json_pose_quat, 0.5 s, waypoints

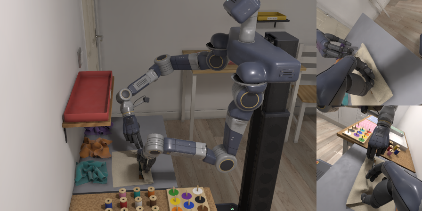R 477 -56 77, -26 0 -97, 0 100 0, 40, tips 15 20 124, 24 74 125, 6 75 125, -10 40 66, -21 39 60. L 452 106 38, 20 0 -98, 0 100 0, 0, tips 16 -43 122, 23 -56 125, 6 -56 124, -10 -41 57, -21 -41 51. Base. Camera 508 1289 942, -8 -89 -44, -100 9 0
{"right": {"position": [0.477, -0.056, 0.077], "rotation": [0.132, 0.001, -0.991, 0.002], "gripper": 0.040, "thumb": [0.015, 0.020, 0.124], "index": [0.024, 0.074, 0.125], "middle": [0.006, 0.075, 0.125], "ring": [-0.010, 0.040, 0.066], "little": [-0.021, 0.039, 0.060]}, "left": {"position": [0.452, 0.106, 0.038], "rotation": [0.103, -0.002, 0.995, 0.001], "gripper": 0.000, "thumb": [0.016, -0.043, 0.122], "index": [0.023, -0.056, 0.125], "middle": [0.006, -0.056, 0.124], "ring": [-0.010, -0.041, 0.057], "little": [-0.021, -0.041, 0.051]}, "base": [0.000, 0.000, 0.000]}

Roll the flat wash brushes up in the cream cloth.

{"right": {"gripper": 0.039, "thumb": [0.015, 0.020, 0.125], "index": [0.023, 0.074, 0.125]}, "left": {"position": [0.457, 0.106, 0.048], "rotation": [0.073, -0.002, 0.997, 0.001], "thumb": [0.017, -0.056, 0.117], "index": [0.022, -0.047, 0.122], "middle": [0.005, -0.049, 0.121], "ring": [-0.011, -0.043, 0.056]}}
